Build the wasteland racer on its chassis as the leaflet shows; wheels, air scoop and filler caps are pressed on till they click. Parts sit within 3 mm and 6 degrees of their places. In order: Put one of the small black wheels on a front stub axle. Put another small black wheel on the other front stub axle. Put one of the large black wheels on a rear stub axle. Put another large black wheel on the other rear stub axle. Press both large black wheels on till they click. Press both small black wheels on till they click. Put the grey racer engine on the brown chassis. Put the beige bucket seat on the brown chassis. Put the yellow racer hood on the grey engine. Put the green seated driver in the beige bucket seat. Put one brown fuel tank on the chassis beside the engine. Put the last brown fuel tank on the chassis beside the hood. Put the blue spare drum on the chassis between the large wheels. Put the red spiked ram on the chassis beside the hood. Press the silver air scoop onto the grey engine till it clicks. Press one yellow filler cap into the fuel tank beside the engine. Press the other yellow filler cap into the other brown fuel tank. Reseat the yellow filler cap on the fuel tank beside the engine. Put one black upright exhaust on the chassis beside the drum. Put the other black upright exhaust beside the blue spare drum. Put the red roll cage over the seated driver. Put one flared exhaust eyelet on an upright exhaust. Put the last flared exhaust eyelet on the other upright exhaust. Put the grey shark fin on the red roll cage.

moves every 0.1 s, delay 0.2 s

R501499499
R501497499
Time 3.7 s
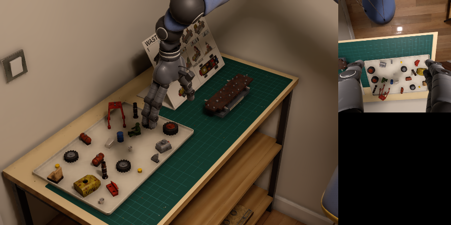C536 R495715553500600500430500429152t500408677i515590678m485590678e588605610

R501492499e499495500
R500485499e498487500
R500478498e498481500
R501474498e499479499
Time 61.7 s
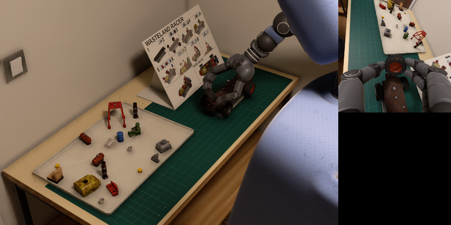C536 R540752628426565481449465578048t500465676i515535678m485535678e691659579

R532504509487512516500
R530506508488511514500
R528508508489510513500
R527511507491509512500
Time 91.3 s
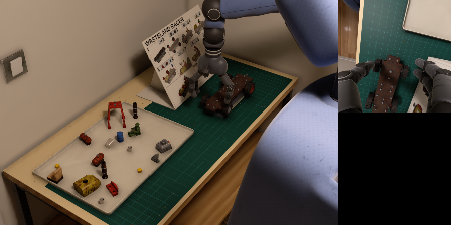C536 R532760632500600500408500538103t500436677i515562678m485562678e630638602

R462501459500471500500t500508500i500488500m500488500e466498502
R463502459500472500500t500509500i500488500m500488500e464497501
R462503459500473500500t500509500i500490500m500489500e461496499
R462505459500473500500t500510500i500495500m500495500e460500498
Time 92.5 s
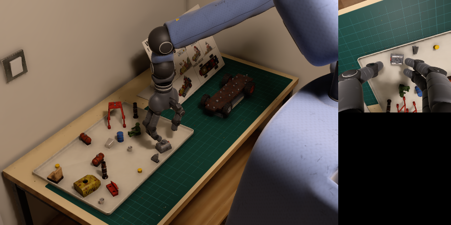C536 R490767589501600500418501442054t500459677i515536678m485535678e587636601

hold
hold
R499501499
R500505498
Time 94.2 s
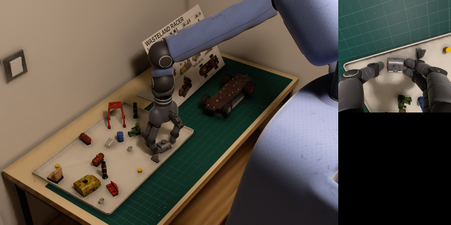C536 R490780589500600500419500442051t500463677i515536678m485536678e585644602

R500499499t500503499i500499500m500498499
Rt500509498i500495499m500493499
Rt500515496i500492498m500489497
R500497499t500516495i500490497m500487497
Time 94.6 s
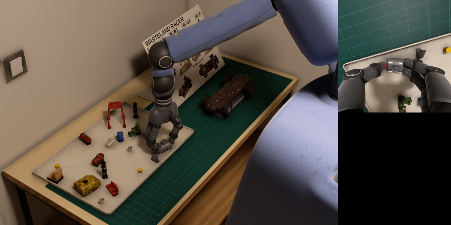C536 R490780589500600500419500442042t500467677i515532678m485532678e585645602

R501493500500498500500t500516495i500489497
R502488502500493500500e502490500
R507485506500484500500
R512484511500475500500
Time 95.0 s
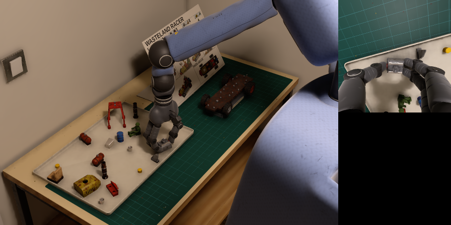C536 R490778589500600500420500440039t500470676i515532678m485531678e586644602

R517485515500468499500
R517485518500463499500e513480500
R518487519500460500500e515481500
R519488519500460500500e517483500
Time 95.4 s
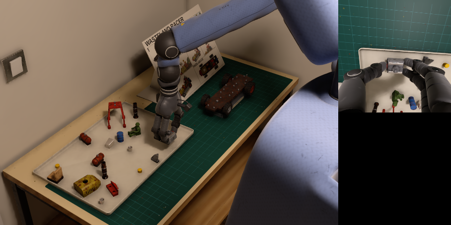C536 R496772596500600500456500410039t500470676i515532678m485531678e592634602

R519488519500460500500e514482499
R519489519500460499500
R519489520500460500500
R519490519500460500500
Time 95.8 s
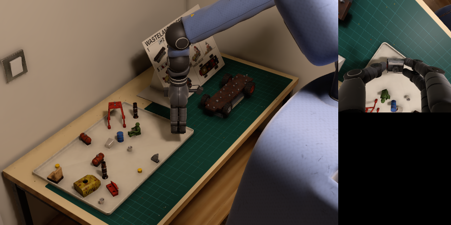C536 R504768603500600500506500400039t500470676i515532678m485531678e597628602

R520491519500460500500e512485498
R520491520500461500500e510484497
R519491520500461500500e510485497
R520492519501460500500e509486497
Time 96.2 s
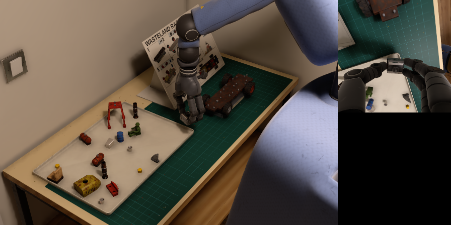C536 R512765612500600499561499421039t500470676i515532678m485531678e604621601

R520492520501460500500
R520492520500460500500
R520493520500461500500
R519493520500462500500e510495499
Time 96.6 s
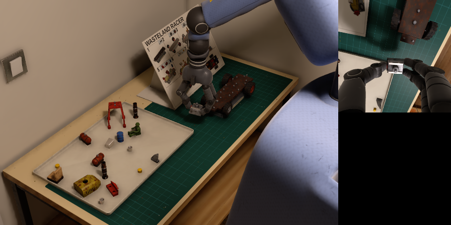C536 R521762621500600500595500467039t500470676i515532678m485531678e608614599

R520494520500462500500e513503501
R520494520500462500500e511500500
R521496521501461500500e506494498
R522496522501460500500e504494498
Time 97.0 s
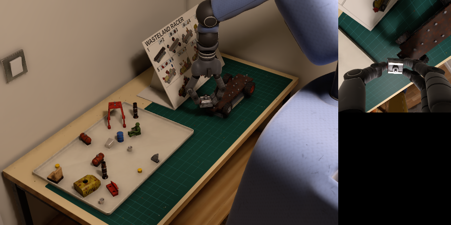C536 R529760630500600499597500524039t500470676i515532678m485531678e614611598

R523499522500463500500e511508502
R522501523500467500500e522521505
R517507517500478500500e519529507
R511511510e511530507
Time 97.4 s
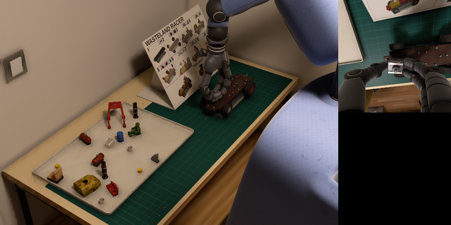C536 R539760640500600499570501571039t500470676i515532678m485531678e619609598

R504508503501498500500e507523505
Re504515503
R500498498
hold
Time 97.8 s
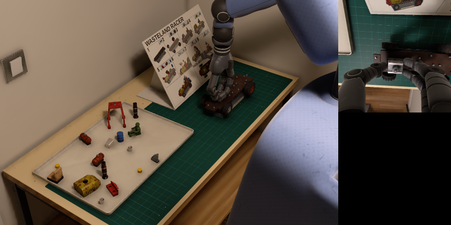C536 R543764644500600499559501581039t500470676i515532678m485531678e626620600

hold
hold
hold
hold
R499500498500498499500e495507502
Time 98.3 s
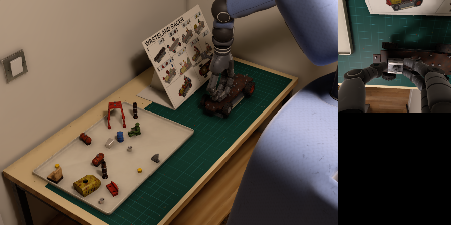C536 R543764644500600500559500581039t500470676i515532678m485531678e627620600

R498501498501497498500e494512503
R498503498
R499503499e499515503
R500503499e501516503
R500503498e502516503
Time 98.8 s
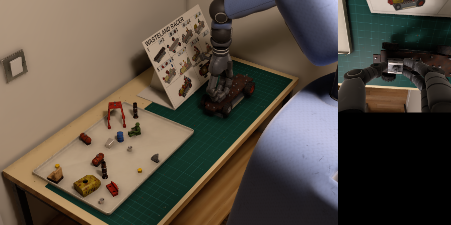C536 R542765644502600500557499582039t500470676i515532678m485531678e626624601

R500502498e502513502
R500500499e501512502
Re499510502
hold
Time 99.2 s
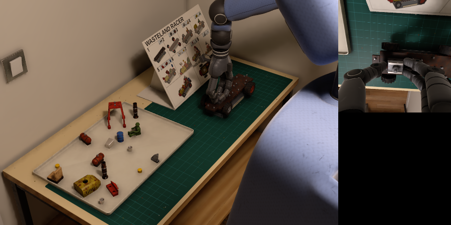C536 R543766644502600500557499582039t500470676i515531678m485531678e628627601

hold
Rt500511497i500491498m500490498
R500498499t500504499i500497499m500497499
Rt500499500i500501500m500501500
Rt500498500i500502500m500502500
Rt500497500i500503500m500503500
R500497498t500496500i500504500m500504500
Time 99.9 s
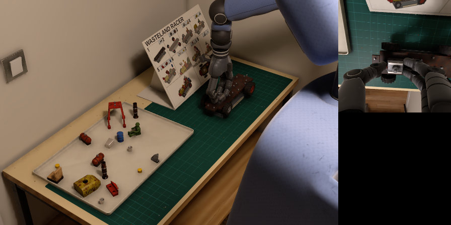C536 R543766644502600500557499582042t500468676i515533678m485532678e628629601

R500489498t500495500i500504500m500504500
R499481499i500502500
R499484498
hold
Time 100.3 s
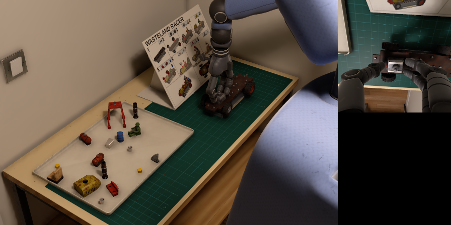C536 R543764644501600500557499582051t500463676i515537678m485536678e629628601

hold
hold
R500498499
R500496498500501500500t500504500i500496500m500496500
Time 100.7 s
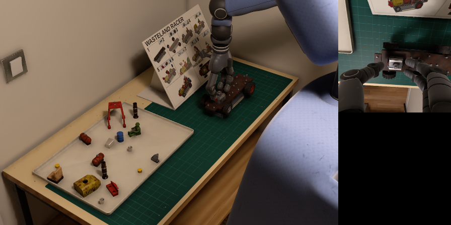C536 R542762644502600500557499582052t500462676i515537678m485537678e629626601

R496487496500504500500t500512500i500488500m500488500
R491478492500509500500m500488500
R479475484500522499500t500512500i500488500m500488500
R469479476500533499500t500501500i500499500m500499500
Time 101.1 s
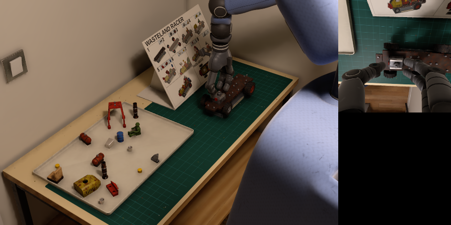C536 R541758644501600500561499580039t500469677i515530678m485531678e630626601

R462484473501539499500t500507498i500495499m500494498
R462489472501540499500t500503500i500497500m500496500e471505503
R462492471500541500500t500504500i500496500m500495500e470504502
R462493471500541500500t500502501i500496501m500497501e470507502
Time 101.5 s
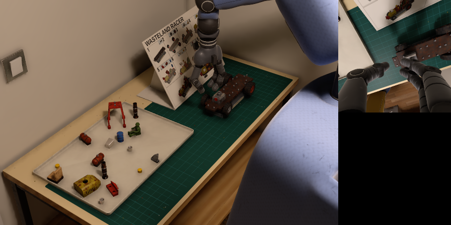C536 R526750633503600500593498536022t500478676i515523677m485522677e621625601

R461495471500541500500t500505499i500496499m500496499
R460496471500542500500t500514495i500489496m500489496
R460498470500543499500t500501500i500498500m500498500
R459498470501543499500t500497502i500501501m500502501
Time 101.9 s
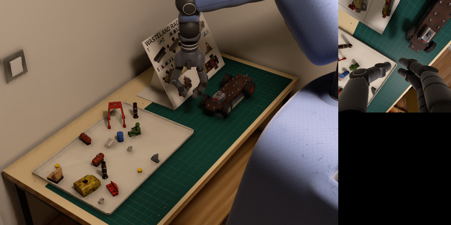C536 R511749623502600499599497483015t500481676i515519678m485518678e612627602

R459499470501543500500e463511498
R459499470501543500500
R459500469501542500500
R459501469500542500500t500499500
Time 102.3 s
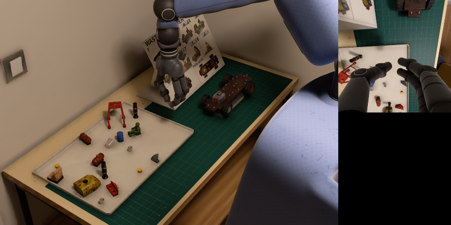C536 R492749610503600498563497423014t500481677i515517678m485518678e593632602

R459502470500542500500
R460502471501542500500e462511492
R460502470501541500500e460498489
R460502470501540500500e460501488
